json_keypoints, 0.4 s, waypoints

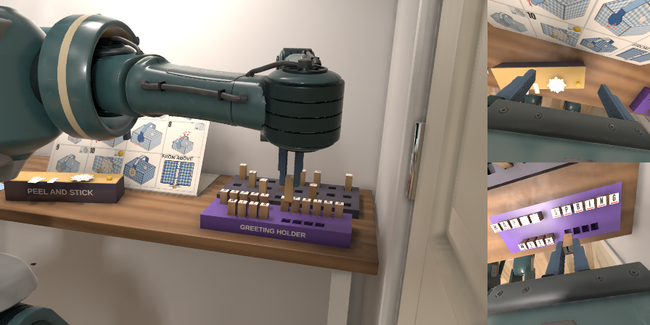R 249 -480 113, 1 0 -100, -2 -100 0, 15. L 356 -26 148, -1 0 -100, 0 -100 0, 110. Base. Camera -530 -570 353, 94 22 -26, 23 -97 3
{"right": {"points": [248.0, -479.1, 232.7, 249.2, -462.0, 112.6, 248.6, -497.0, 112.8]}, "left": {"points": [356.9, -25.8, 267.9, 355.5, -91.2, 148.2, 355.6, 38.8, 147.7]}, "base": [0.0, 0.0, 0.000]}

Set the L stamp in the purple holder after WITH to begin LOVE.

{"right": {"points": [244.1, -477.3, 231.7, 244.7, -467.2, 111.7, 244.4, -487.2, 111.7]}, "left": {"points": [356.9, -25.9, 267.8, 355.7, -91.3, 148.0, 355.8, 38.7, 147.6]}}
